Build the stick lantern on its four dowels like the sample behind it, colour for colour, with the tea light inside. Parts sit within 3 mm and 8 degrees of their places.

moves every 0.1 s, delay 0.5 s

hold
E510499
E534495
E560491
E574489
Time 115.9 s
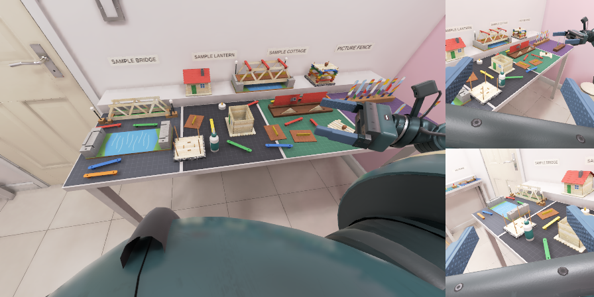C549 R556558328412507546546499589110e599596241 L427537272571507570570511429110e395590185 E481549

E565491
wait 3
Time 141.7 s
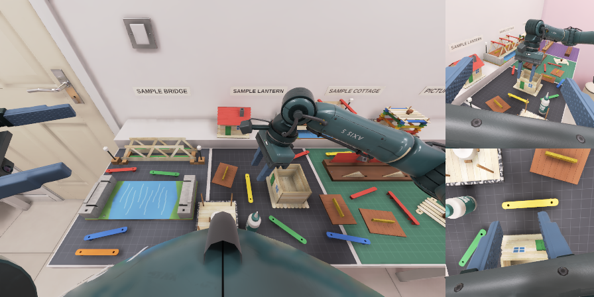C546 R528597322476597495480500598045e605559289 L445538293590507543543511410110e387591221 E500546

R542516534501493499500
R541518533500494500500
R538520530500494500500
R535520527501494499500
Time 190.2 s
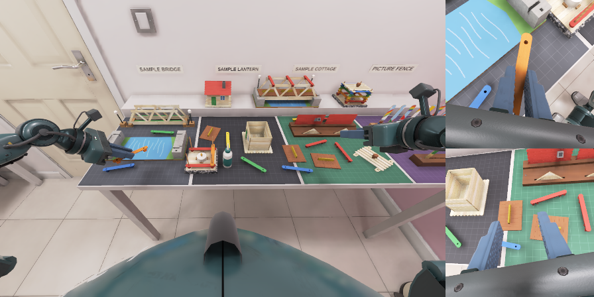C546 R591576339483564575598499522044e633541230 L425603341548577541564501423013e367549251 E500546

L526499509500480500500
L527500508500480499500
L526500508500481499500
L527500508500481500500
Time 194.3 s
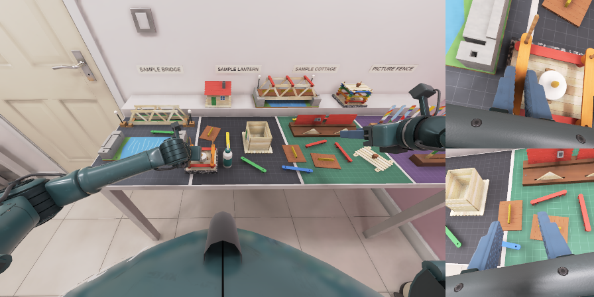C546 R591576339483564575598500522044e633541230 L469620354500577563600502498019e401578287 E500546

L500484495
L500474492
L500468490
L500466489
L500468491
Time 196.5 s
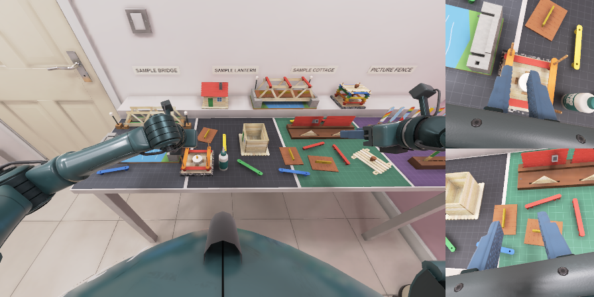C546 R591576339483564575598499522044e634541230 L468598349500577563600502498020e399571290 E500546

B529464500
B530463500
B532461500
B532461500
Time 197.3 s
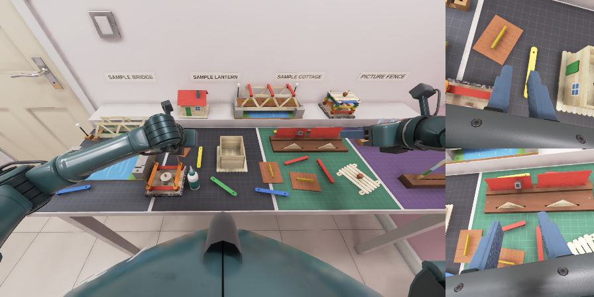C546 R591576339483564575598499522044e633541230 L468598349500577563600502498020e399571290 E500546

B528466500
B527468500
B525470500
B522473500
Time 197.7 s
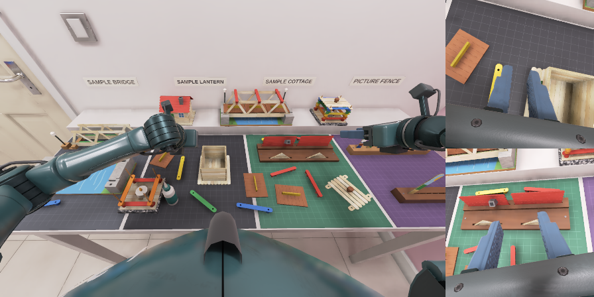C546 R591576339483564575598500522044e633541230 L468598349500577563600502498020e399571290 E500546

B519476500
B516480500
B513484500
B510488500
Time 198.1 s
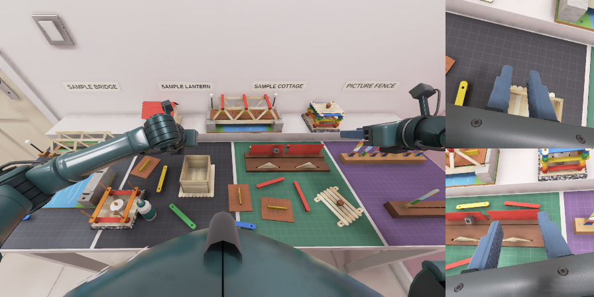C546 R591576339483564575598500522044e633541230 L468598348500577563600502498020e399571290 E500546

B506493500
hold
hold
hold
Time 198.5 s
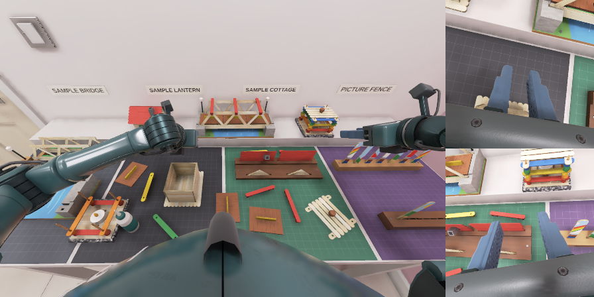C546 R591576339483564575598500522044e633541230 L468598348500577563600502498020e399571290 E500546

hold
hold
L509501503500507500524
L519502506500514500500
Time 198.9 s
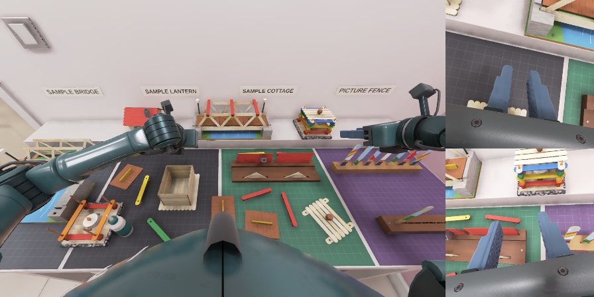C546 R591576339483564575598500522044e633541230 L468598349500577563600502498020e399571290 E500546

L525503507500518500500
L526503507500518500500
L526503507500519500500
L526503507500519499500
L525503507501519499500
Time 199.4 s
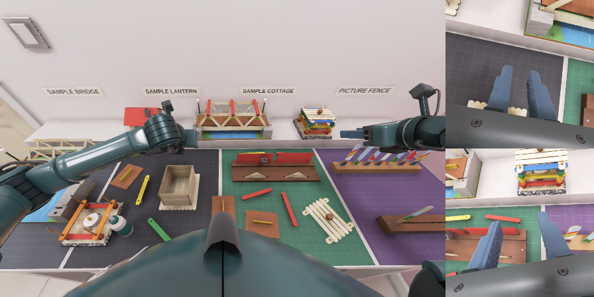C546 R591576339483564575598499522044e633541230 L471598349504577563600502492028e399571290 E500546

L525503506501519500500
L525503506500519500500
L526503506500519499500
L525503506500519499500
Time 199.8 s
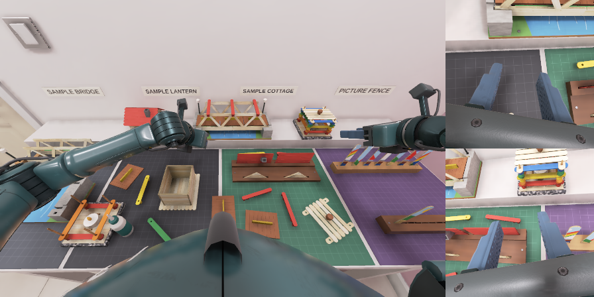C546 R591576339483564575598500522044e633541230 L482600352521578560594502466044e402570292 E500546

L524503505500519500500
L525502506500519500500
L525503505500519500500
L525503505500519500500
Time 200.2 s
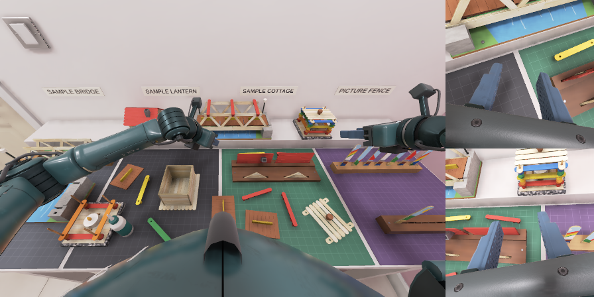C546 R591576339483564575598499522044e633541230 L492601355537577552581501441044e405569295 E500546

L524504505500519500500
L524503505500519500500
L524503505500519500500
L523503505500518500500
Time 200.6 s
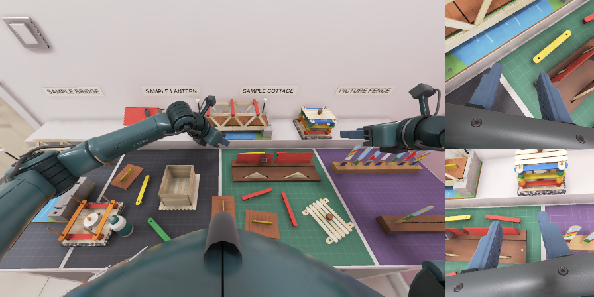C546 R591576339483564575598499522044e633541230 L503602357550577540562500421044e411568299 E500546

L523504504500519500500
L521503504500517499500
L517502503500514499500
L510501502501508500500
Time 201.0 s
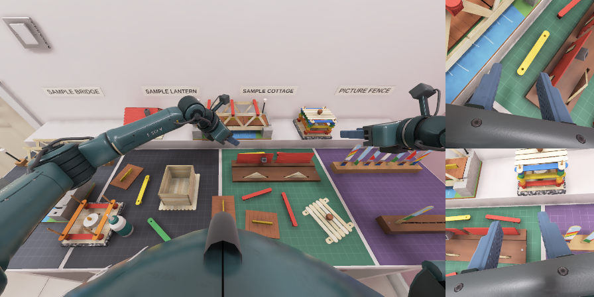C546 R591576339483564575598499522044e633541230 L513604359559577524538500407044e421566303 E500546

hold
hold
L500500500500500500500
hold
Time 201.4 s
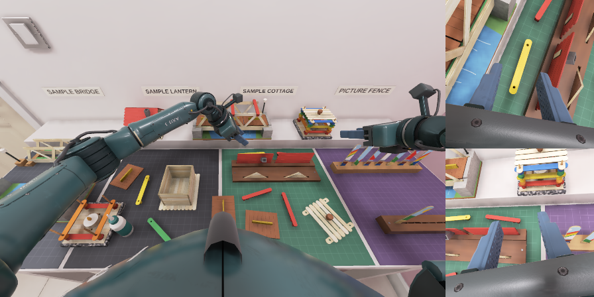C546 R591576339483564575598499522044e633541230 L523605361564576508513499401044e433565306 E500546

hold
L499510499500501500480
L498521498
L498530497500501500500
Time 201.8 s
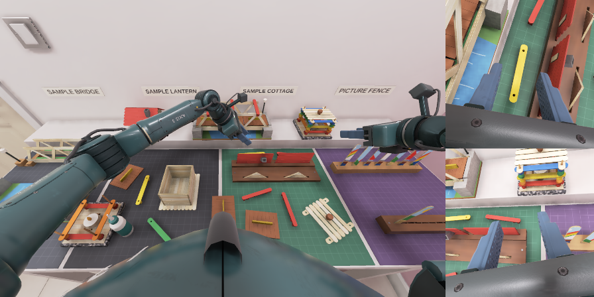C546 R591576339483564575598499522044e633541230 L524605361564577505508500400044e434565306 E500546

L498533497500502500500
L498532498
L499528499
L499522499
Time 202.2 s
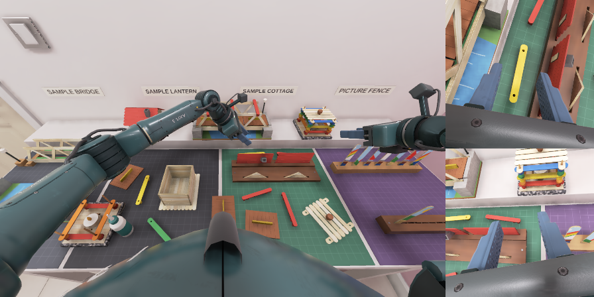C546 R591576339483564575598499522044e633541230 L524608361564577505507500400038e434567306 E500546

L500515500
L500507500
hold
hold
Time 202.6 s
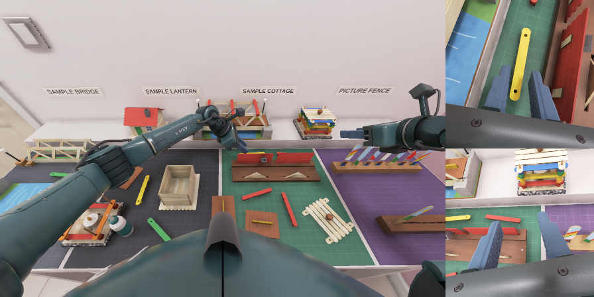C546 R591576339483564575598500522044e633541230 L523621360564577503505500400024e436572303 E500546

L500500500500500500484
hold
L500501500
hold
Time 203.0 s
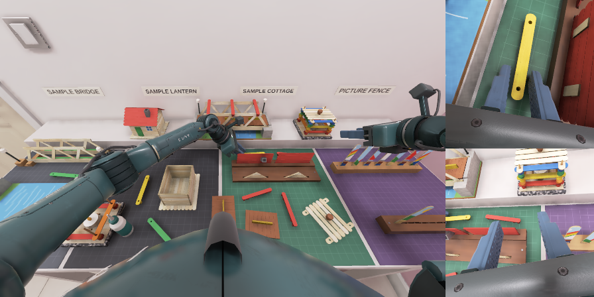C546 R591576339483564575598500522044e633541230 L523626359564576503505500400024e437574303 E500546

hold
L500501500500500500494
hold
hold
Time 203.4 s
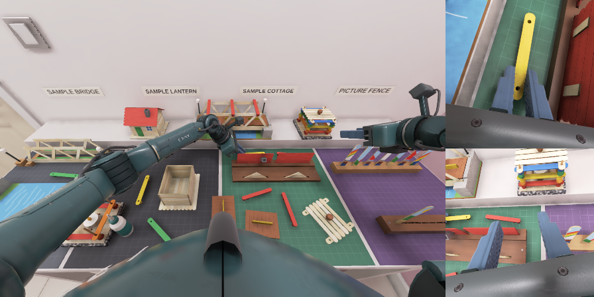C546 R591576339483564575598500522044e633541230 L523626359564576503505500400013e437574303 E500546

L500492500
L500482500
L500471501
L500466500
L500459500
L500456499
L501456499
L500463499
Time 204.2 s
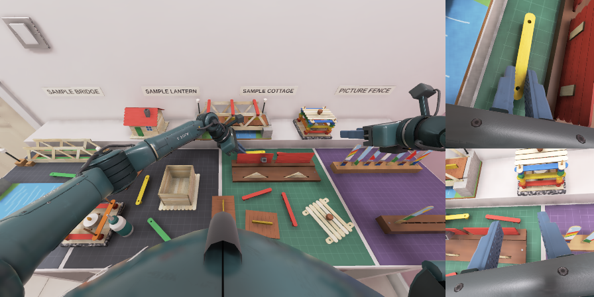C546 R591576339483564575598500522044e633541230 L523622360564576503505500400013e435571304 E500546

L500472500
L500482500
L501491500
hold
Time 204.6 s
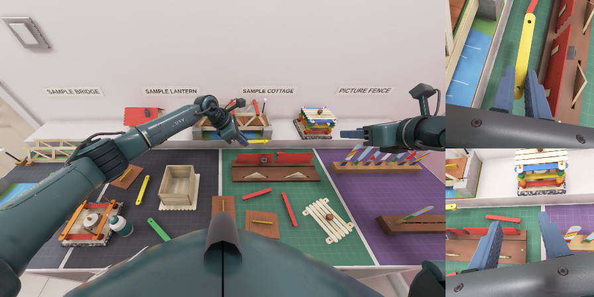C546 R591576339483564575598500522044e633541230 L523604360564577504506500400013e432564307 E500546

hold
L500500500
hold
B498503500
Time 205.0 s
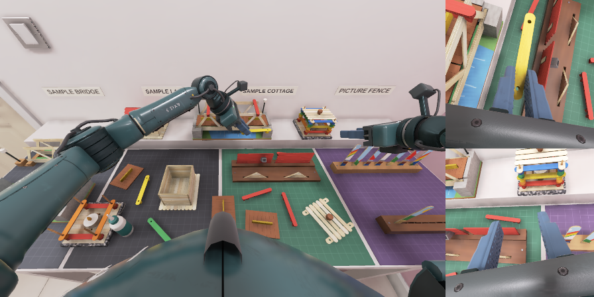C546 R591576339483564575598500522044e633541230 L523594360564577503506500400013e432560308 E500546

B495507500
B492512500
B489517500
B485522500
B482526500
B480529500
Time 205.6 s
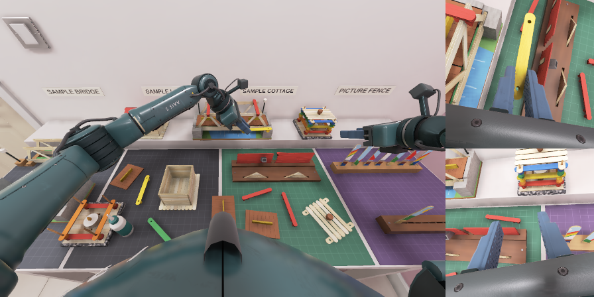C546 R591577339483564575598500522044e633541230 L523594360564577503506500400013e431560307 E500546

B478533501
B477535501
B476537500
B475537500
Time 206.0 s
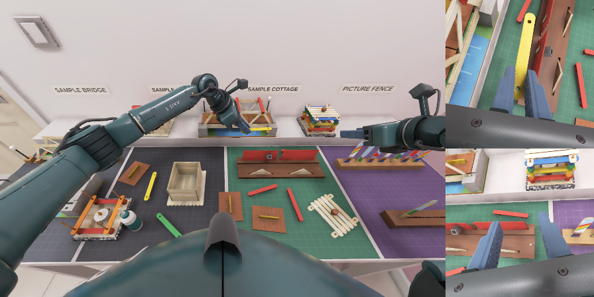C546 R591576339483564575598500522044e632541229 L523594360564577503506500400013e430560307 E500546

B474538500
B475538500
B475537500
B476535501
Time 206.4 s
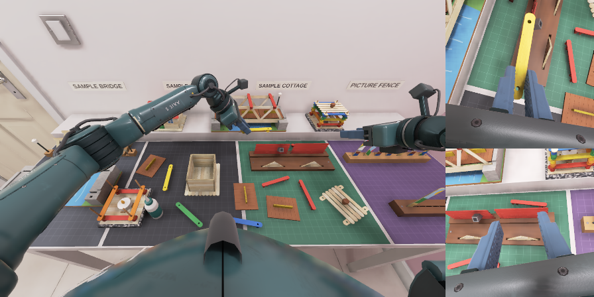C546 R591576339483564575598499522044e632541229 L523594360564576503506500400013e430560307 E500546

B478533501
B480530500
B482527500
B484523500
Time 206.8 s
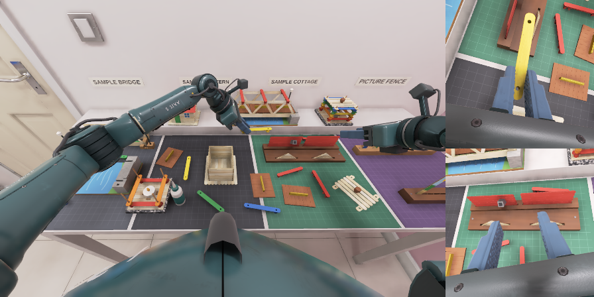C546 R591576339483564575598500522044e631541229 L523594360564577503506500400013e430560307 E500546

B488519500
B491514500
B494509500
hold
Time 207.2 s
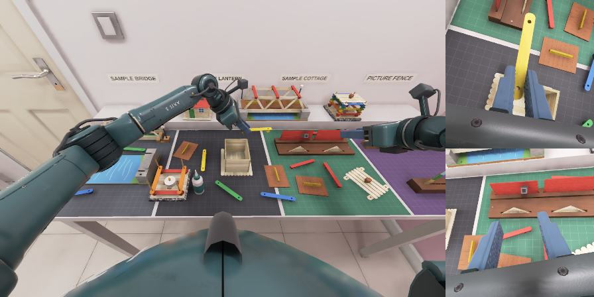C546 R591576339483564575598499522044e632541229 L523594360564576503506500400013e431560307 E500546

hold
hold
hold
hold
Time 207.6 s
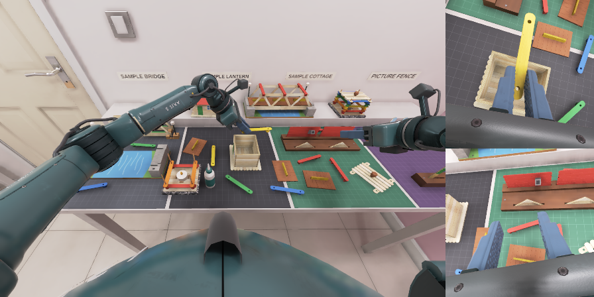C546 R591576339483564575598499522044e633541230 L523594360564576503506500400013e432560308 E500546

L490501498
L478503496500501500500
L463504495
L455505493500502500500
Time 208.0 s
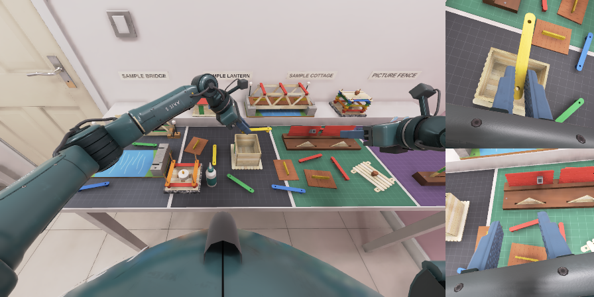C546 R591576339483564575598500522044e633541230 L523594360564577503506500400013e432560308 E500546

L451505492500502500500
L450505491500502500500
L448505491500502500500
L448506491499503500500
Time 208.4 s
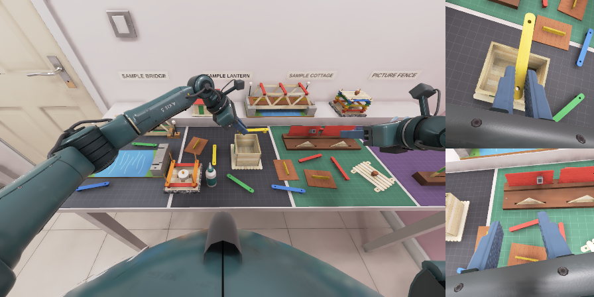C546 R591576339483564575598500522044e633541230 L517594359564576503505500400013e424561306 E500546

L448506492
L450506492500502500500
L452505492500502500500
L457505492500502500500
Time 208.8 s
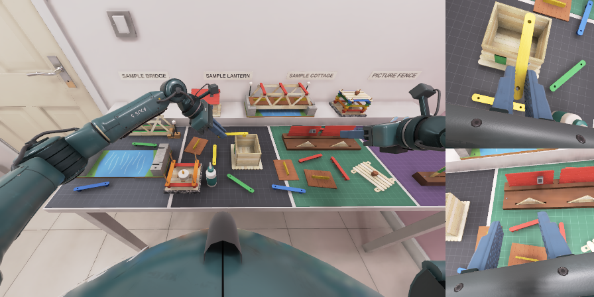C546 R591576339483564575598500522044e633541230 L496596355565576502503500400013e407563299 E500546

L467503495
L478503496500501501500
L490501498
L497500500
